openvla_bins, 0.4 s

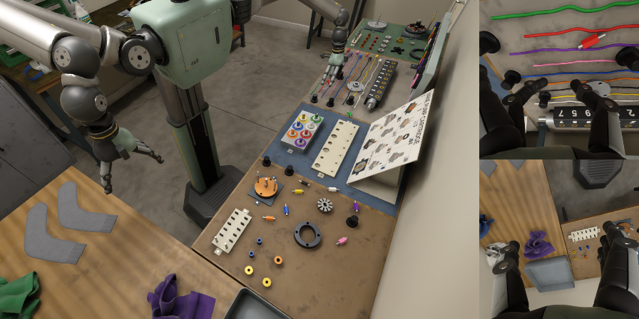R -290 31 662, 6 62 79, 68 -60 42, 126, tips 0 -75 145, 23 74 147, 0 74 147, -23 74 147. L 539 -458 1374, 17 71 68, 68 -58 44, 35, tips 0 27 145, 23 -102 129, 0 -26 146, -23 -102 129. Base. Camera 1789, -6 -62 -78

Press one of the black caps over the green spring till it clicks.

128 128 128 128 128 128 255 128 128 128 128 128 128 128 128 128 128 128 128 164 81 168 119 106 92 72 128 128 128 128 128 128 128 128 128 128 128 128 128 128 128
